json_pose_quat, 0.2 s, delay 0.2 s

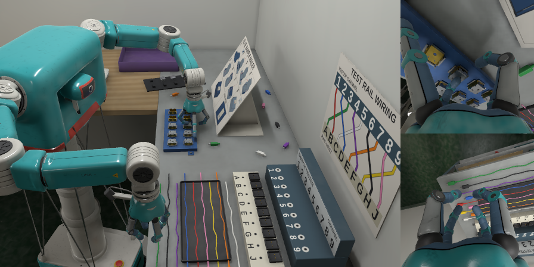R 523 -451 167, -1 0 -100, 68 73 0, 33, tips 0 -23 123, 22 0 123, 0 23 123, -23 0 123. L 469 219 29, 0 -1 -100, 96 28 -1, 39, tips 0 27 111, 96 0 109, 0 -26 110, -91 0 113. Base. Camera 761 -992 870, -17 80 -58, 97 22 2
{"right": {"position": [0.523, -0.451, 0.167], "rotation": [0.004, -0.367, -0.930, -0.001], "gripper": 0.033, "thumb": [0.000, -0.023, 0.123], "index": [0.022, 0.000, 0.123], "middle": [0.000, 0.023, 0.123], "ring": [-0.023, 0.000, 0.123]}, "left": {"position": [0.469, 0.219, 0.029], "rotation": [0.002, 0.600, 0.800, -0.005], "gripper": 0.039, "thumb": [0.000, 0.027, 0.111], "index": [0.096, 0.000, 0.109], "middle": [0.000, -0.026, 0.110], "ring": [-0.091, 0.000, 0.113]}, "base": [0.000, 0.000, 0.000]}

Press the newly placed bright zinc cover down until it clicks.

{"right": {"ring": [-0.022, 0.000, 0.123]}, "left": {"position": [0.469, 0.220, 0.016], "rotation": [0.002, 0.600, 0.800, -0.004], "gripper": 0.042, "index": [0.095, 0.000, 0.110], "middle": [0.000, -0.028, 0.113], "ring": [-0.095, 0.000, 0.109]}}
